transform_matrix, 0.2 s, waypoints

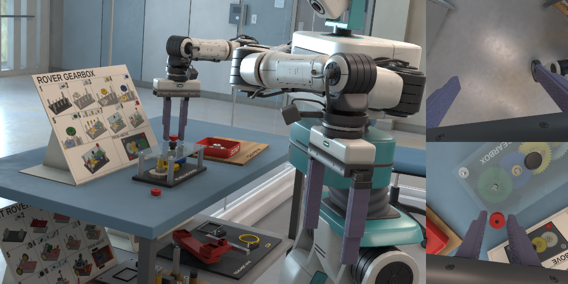R 374 -377 940, 0 0 -100, 99 12 0, 34. L 314 517 994, 0 0 -100, 0 -100 0, 128. Base. Camera 756 1340 1351, -27 -93 -23, -96 26 8
right matrix: -0.115 0.993 0.001 0.374 0.993 0.115 0.000 -0.377 0.000 0.001 -1.000 0.940; gripper: 0.034
left matrix: 1.000 0.000 0.000 0.314 0.000 -1.000 0.000 0.517 0.000 0.000 -1.000 0.994; gripper: 0.128
base: 0.000 0.000 0.000

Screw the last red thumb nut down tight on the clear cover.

right matrix: -0.117 0.993 0.001 0.374 0.993 0.117 0.000 -0.377 -0.001 0.001 -1.000 0.945
